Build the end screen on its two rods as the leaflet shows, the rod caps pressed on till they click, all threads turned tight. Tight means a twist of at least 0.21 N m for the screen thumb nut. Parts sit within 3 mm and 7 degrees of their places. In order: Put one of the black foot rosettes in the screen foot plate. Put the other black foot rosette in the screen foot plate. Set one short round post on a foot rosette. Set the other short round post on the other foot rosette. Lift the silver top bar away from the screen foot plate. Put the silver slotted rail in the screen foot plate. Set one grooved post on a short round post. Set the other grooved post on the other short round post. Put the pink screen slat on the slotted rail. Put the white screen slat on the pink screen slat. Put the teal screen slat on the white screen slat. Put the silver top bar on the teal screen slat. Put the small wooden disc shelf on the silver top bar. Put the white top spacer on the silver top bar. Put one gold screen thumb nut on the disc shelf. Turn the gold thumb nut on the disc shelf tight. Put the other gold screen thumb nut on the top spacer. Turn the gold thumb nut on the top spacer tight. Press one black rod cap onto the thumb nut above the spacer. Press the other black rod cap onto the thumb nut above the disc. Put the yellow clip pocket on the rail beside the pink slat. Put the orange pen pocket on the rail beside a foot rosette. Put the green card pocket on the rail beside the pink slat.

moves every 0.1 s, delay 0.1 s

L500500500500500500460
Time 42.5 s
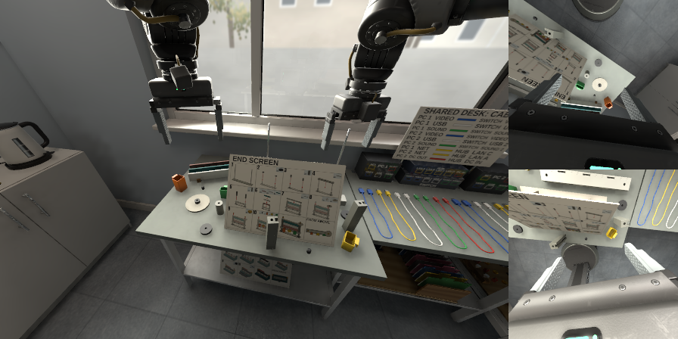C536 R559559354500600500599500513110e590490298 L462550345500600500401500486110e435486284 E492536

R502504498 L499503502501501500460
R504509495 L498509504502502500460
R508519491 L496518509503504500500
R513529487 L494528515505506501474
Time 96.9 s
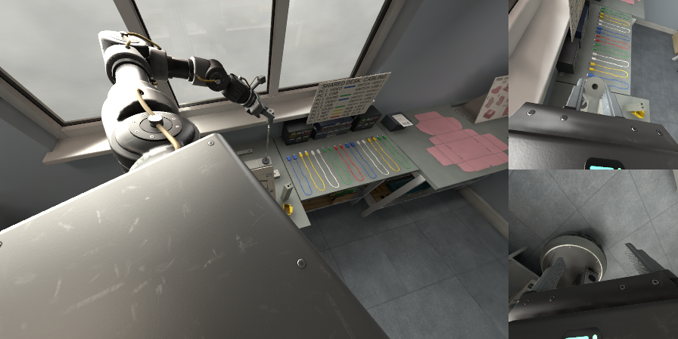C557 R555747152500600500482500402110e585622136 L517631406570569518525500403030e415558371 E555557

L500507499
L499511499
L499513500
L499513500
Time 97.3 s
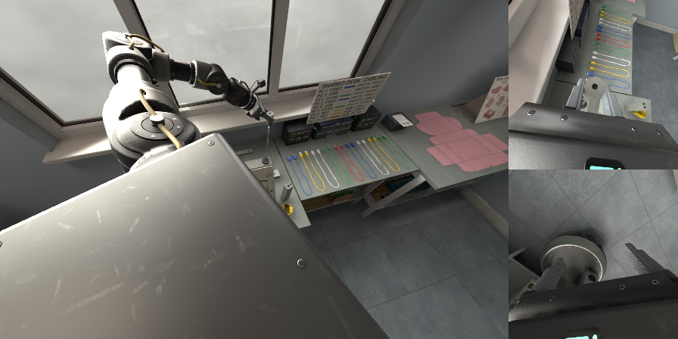C557 R555747152500600500482500402110e585622136 L517635406570569518525500403030e417558372 E555557

L500510500
L500509499
L500506499
L499503500
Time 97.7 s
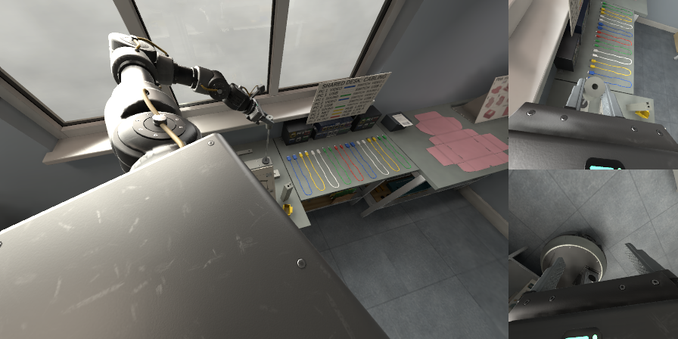C557 R555747152500600500482499402110e585622136 L517640406570569518525500403030e418560372 E555557

hold
hold
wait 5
L499505499500500501500
L500511499500500502500
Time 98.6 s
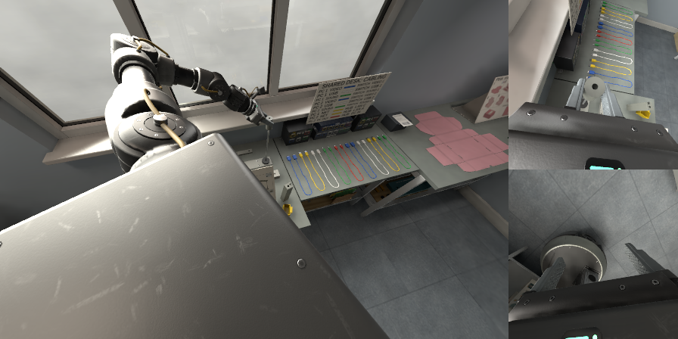C557 R555747152500600500482499402110e585622136 L517640406570569518525500403030e418560372 E555557

L500517500499500502500
L500521500499500502500
L501528500e516507508
L500535500e518512507
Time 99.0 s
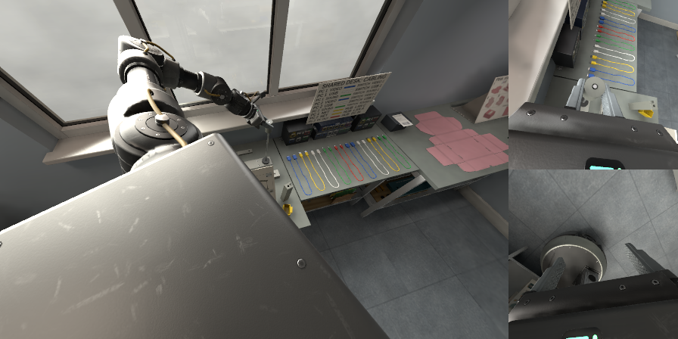C557 R555747152500600500482500402110e585622136 L517647406568571518525500403030e421562374 E555557

L500540500e520517507
L499544499e521520506
L500544500
L500545500
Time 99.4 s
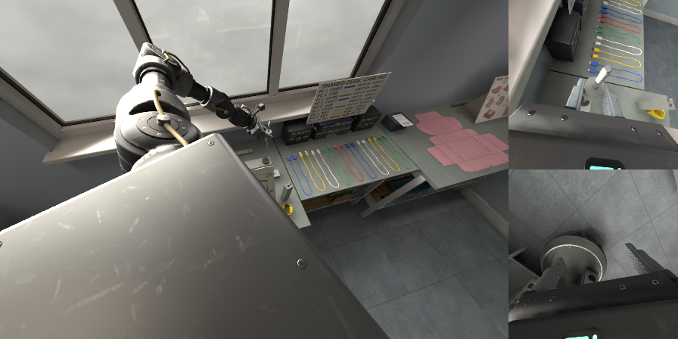C557 R555747152500600500482500402110e585622136 L517663406568571518525500403030e430568377 E555557

L500545500
L499544500
L499544500
L500543500
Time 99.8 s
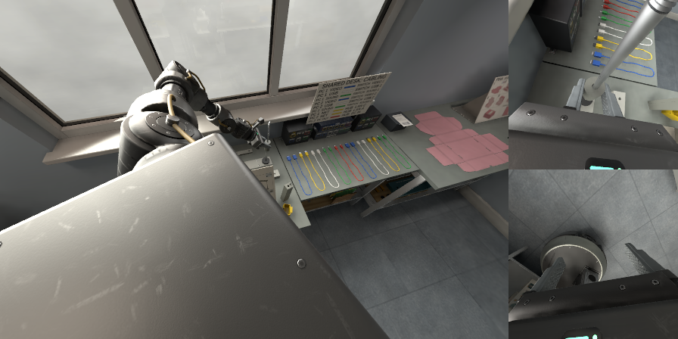C557 R555747152500600500482500402110e585622136 L517683406568571518525500403030e439580377 E555557

L500542499
L500537500
L499529499
L499520500
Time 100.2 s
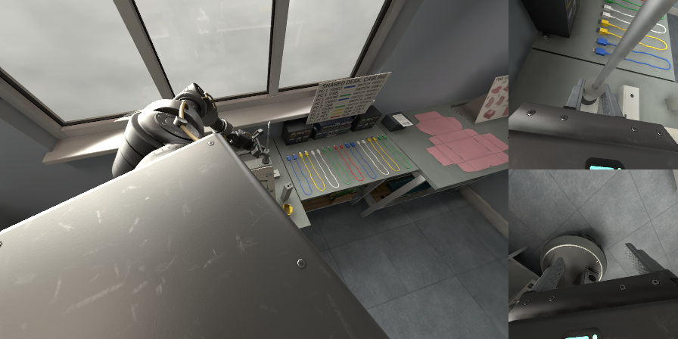C557 R555747152500600500482499402110e585622136 L517700406568571518525500403030e448595373 E555557

L500512500
L500508500
hold
L500501500
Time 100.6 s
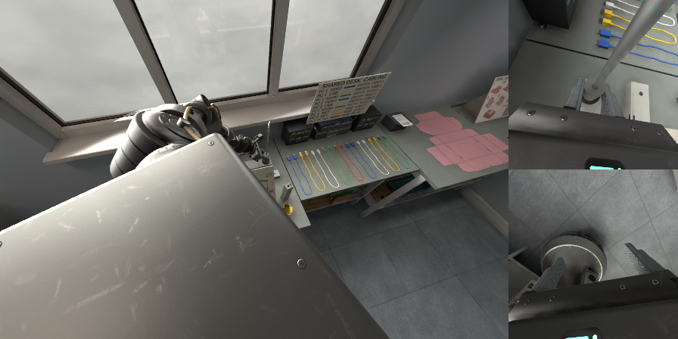C557 R555747152500600500482500402110e585622136 L517707406568571518525500403030e451601371 E555557

hold
hold
L500501499500500500521
hold
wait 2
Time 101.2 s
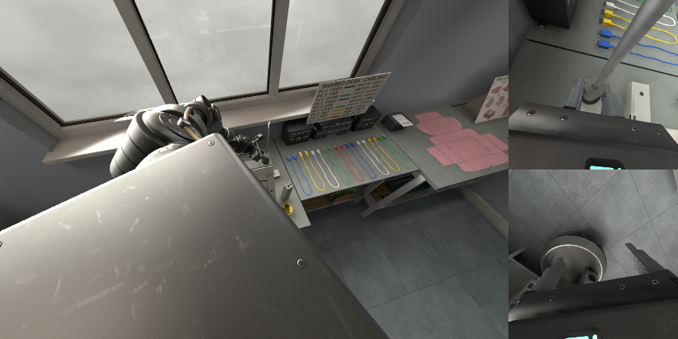C557 R555747152500600500482500402110e586622136 L517707406568571518526500403035e451601371 E555557

hold
hold
L497497499
L493492498
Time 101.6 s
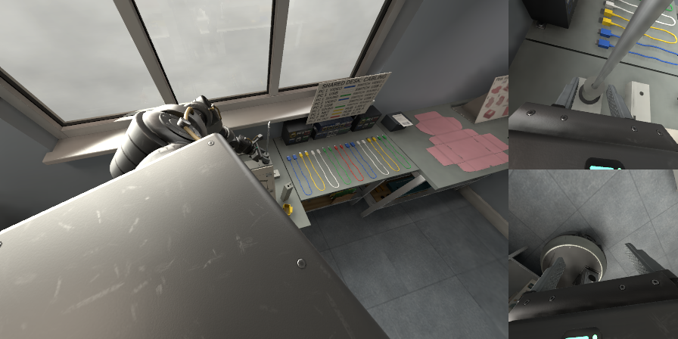C557 R555747152500600500482500402110e585622136 L517707406568571518526500403051e451602371 E555557

L486487496500499501500
L479484492499497503500
L471484485498494506500e476470509
L465488476497491509500e475470507
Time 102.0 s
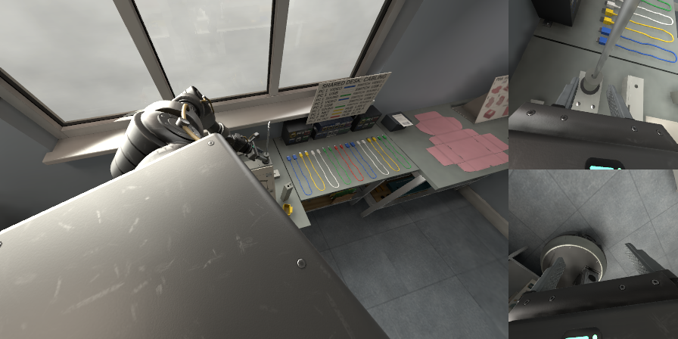C557 R555747152500600500482499402110e585622136 L510702403565573520529500404051e445595373 E555557

L462491471496488511500
L461493469494487512500
L461494469493486512500
L463495470493486512500
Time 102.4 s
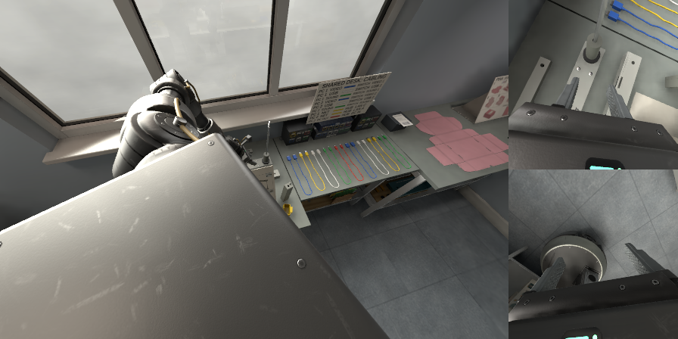C557 R555747152500600500482500402110e586622136 L494697392549584525545500411051e434583375 E555557

L464495471493487512500
L465495472492487511500
L465495472491486511500
L465496472491486511500
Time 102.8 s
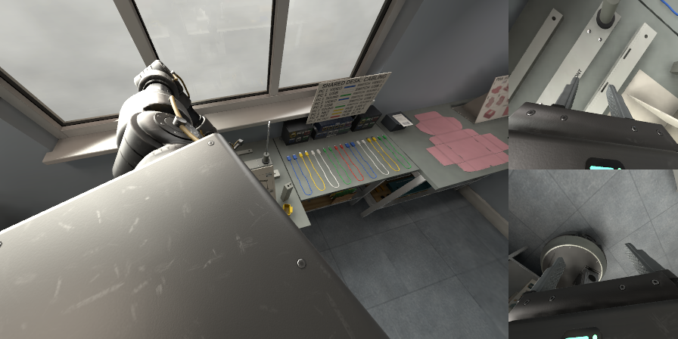C557 R555747152500600500482500402110e586622136 L478695379529593523562500422051e427576374 E555557

L466496472490486510500
L466496472490486509500
L467495473489486509500
L466495472488486509500
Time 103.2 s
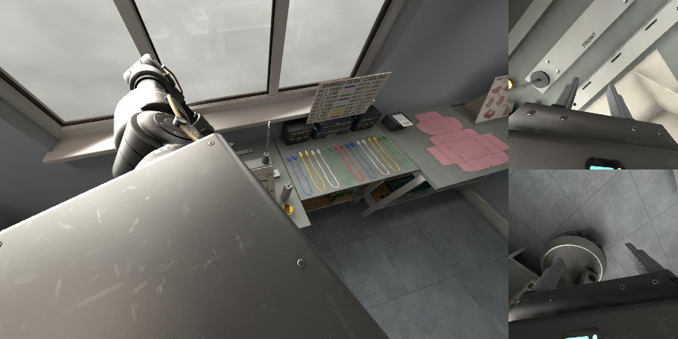C557 R555747152500600500482500402110e586622136 L462693366509599512578500438051e421571372 E555557

L468495473488486508500
L467495473488486508500
L467494474488486507500
L466494473487486506500
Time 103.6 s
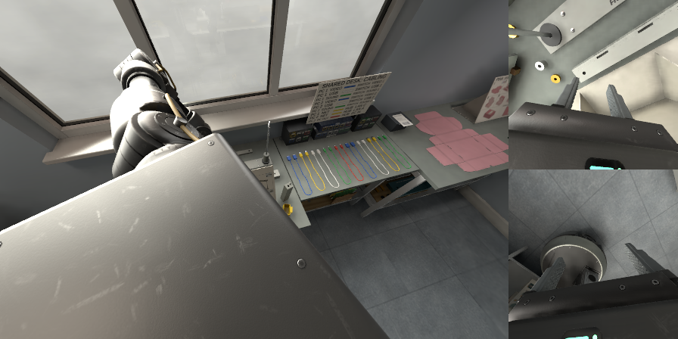C557 R555747152500600500482500402110e586622136 L450691356499600498588500453051e419569372 E555557

L466494473487486505500
L466494474487486505500
L466494476487486504500
L465493476487486503500
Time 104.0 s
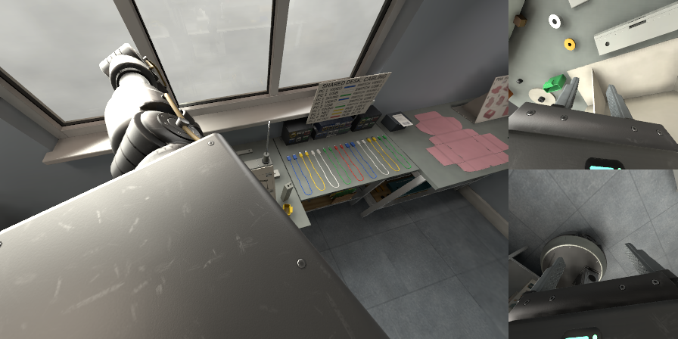C557 R555747152500600500482500402110e586622136 L435688345494598479596500472051e414565369 E555557

L464493477486486503500
L463492478486487502500
L462493481486487501500
L459494484486486500500
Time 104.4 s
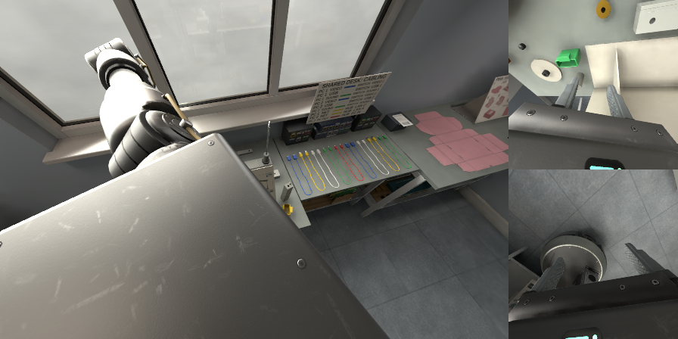C557 R555747152500600500482500402110e586622136 L420685336497591459600500492051e410561367 E555557

L464502483487486500500
L472514478487487499500
L484524475488488498500
L495528472489489498500
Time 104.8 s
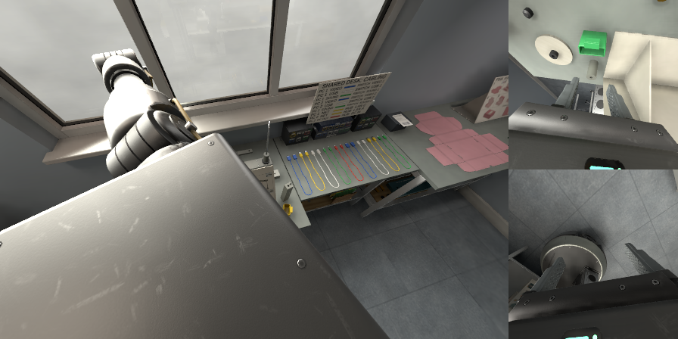C557 R555747152500600500482500402110e586622136 L405690326509580441599500515051e412569367 E555557

L502525474491491499500
L504518481494493499500
L503510489497496499500
L502504495
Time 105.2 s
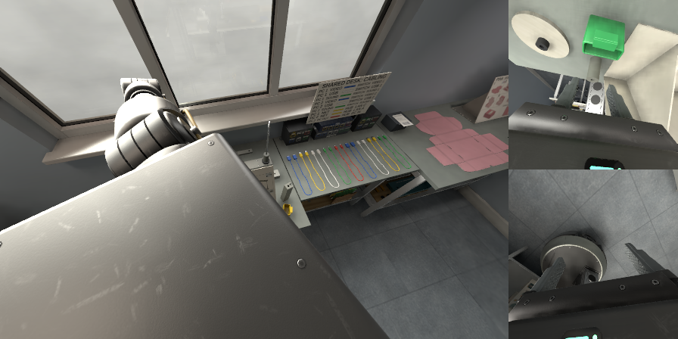C557 R555747152500600500482499402110e586622136 L406697318516574434597500525051e415581366 E555557

hold
L500500501
hold
L500502498
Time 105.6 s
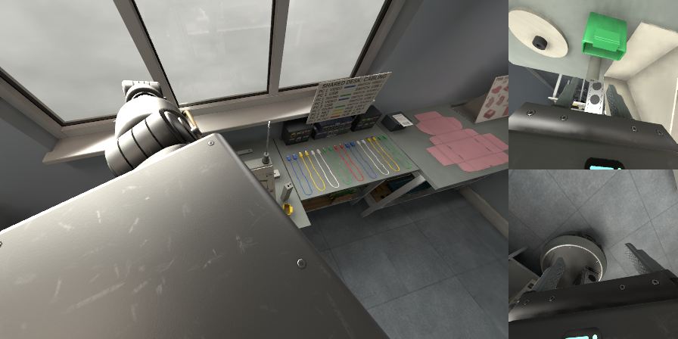C557 R555747152500600500482499402110e586622136 L406698317517573434597500525051e415583365 E555557

L502506493
L504511488
L505517483
L505520480
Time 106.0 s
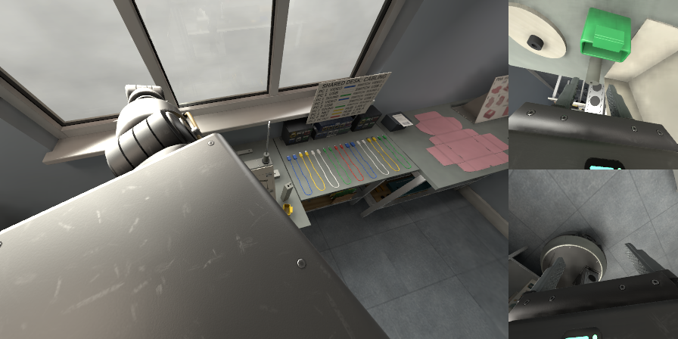C557 R555747152500600500482500402110e586622136 L407701314517573434597500525051e415586365 E555557

L506521480
L504517484
L503513488
L502508493
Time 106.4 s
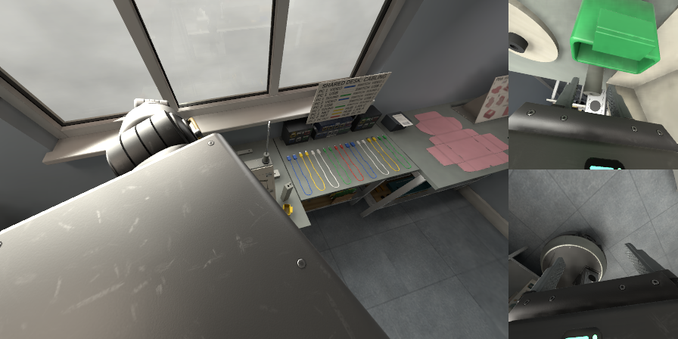C557 R555747152500600500482500402110e586622136 L409709306517573434597500525051e417595361 E555557

hold
hold
L500500500
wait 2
L500500500500500500460
L500500500500500500460
L500500500500500500460
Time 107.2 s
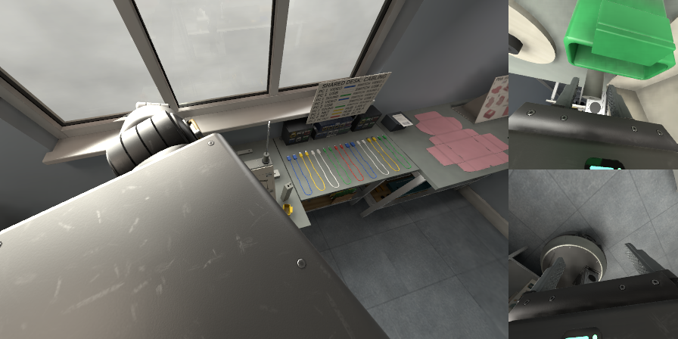C557 R555747152500600500482500402110e586622136 L410711305517573434597500525051e417597360 E555557

L500500500500500500463
hold
hold
L500499500
L500493502500499500500
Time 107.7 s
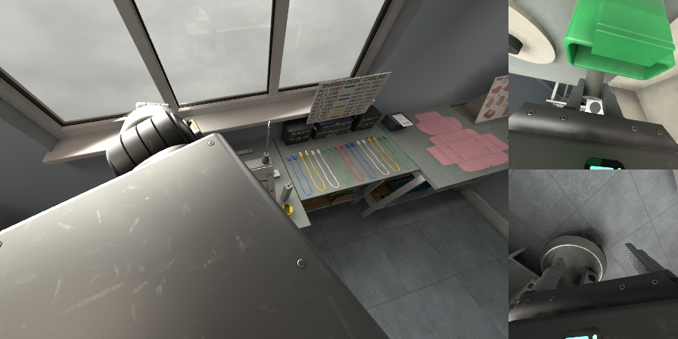C557 R555747152500600500482500402110e586622136 L410711305517573434597500525031e417597360 E555557

L500487506500497500500
L502479513500492500500
L506472519499486500500
L508467524499483500500
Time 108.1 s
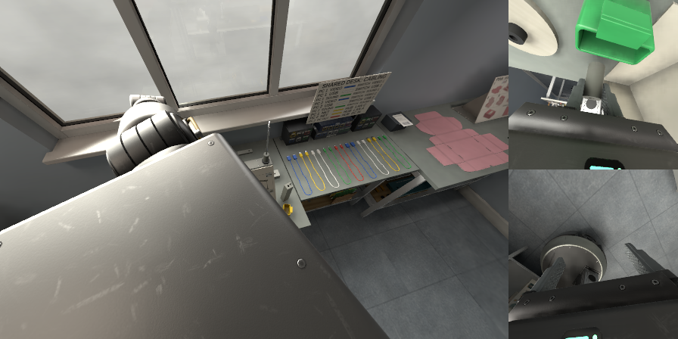C557 R555747152500600500482500402110e586622136 L410704309522574436595500533031e415592362 E555557

L510466526500481499500
L510467526500480499500
L510468525500480499500
L510469525499480499500
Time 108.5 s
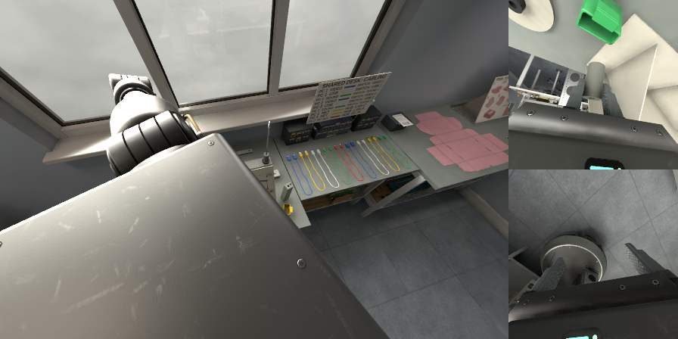C557 R555747152500600500482500402110e586622136 L415690320539573444582500557031e410578364 E555557

L509471524499480499500
L509471524500480499500
L509471523500480500500
L508472523500480500500
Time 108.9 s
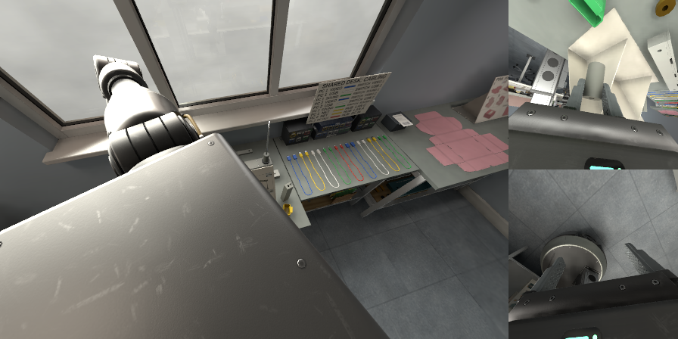C557 R555747152500600500482499402110e586622136 L418678330554573458562500578031e407567364 E555557

L508472523500480499500
L508473523500480499500
L508473523500480499500
L508473523500480499500
